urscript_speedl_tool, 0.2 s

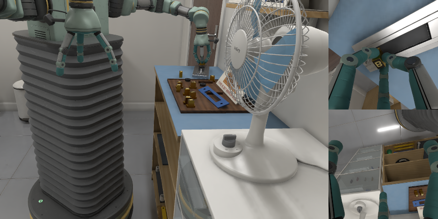R -210 192 706, 0 100 0, 56 0 83, 142, tips 0 -82 147, 71 41 147, -71 41 147. L 231 332 1430, 14 99 1, -14 3 -99, 11, tips 0 6 145, 16 -7 148, -16 -7 148. Base. Camera 391, 2 41 91, 100 -5 0

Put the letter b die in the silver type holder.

speedl(in_tool([0.000, 0.000, 0.000, 0.00, 0.00, 0.00]), a=5) # right
rq_move(0) # right
set_thumb([0.000, 0.000, 0.000]) # right
set_index([0.000, 0.000, 0.000]) # right
set_middle([0.000, 0.000, 0.000]) # right
speedl(in_tool([-0.002, 0.004, 0.030, 0.00, 0.00, 0.00]), a=5) # left
rq_move(255) # left
set_thumb([0.000, 0.000, 0.000]) # left
set_index([0.000, 0.000, 0.000]) # left
set_middle([0.000, 0.000, 0.000]) # left
set_base([0.000, 0.000, 0.00])
